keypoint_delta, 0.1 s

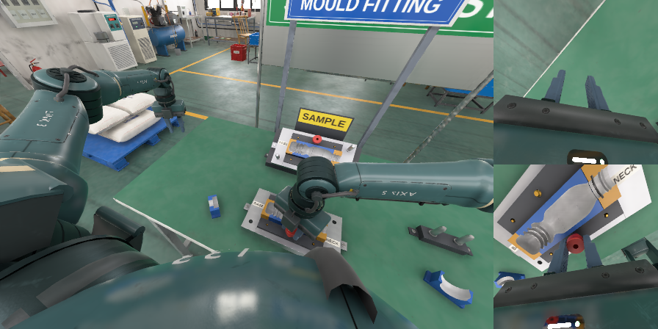R 118 430 180, -1 100 -1, 66 -1 -75, 27. L -301 404 607, 0 100 1, 99 0 11, 37. Base. Head 24 46. Camera 496, 0 72 70, 100 0 0

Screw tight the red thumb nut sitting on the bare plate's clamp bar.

R501500500519500501477500503 L500500500 B500500500
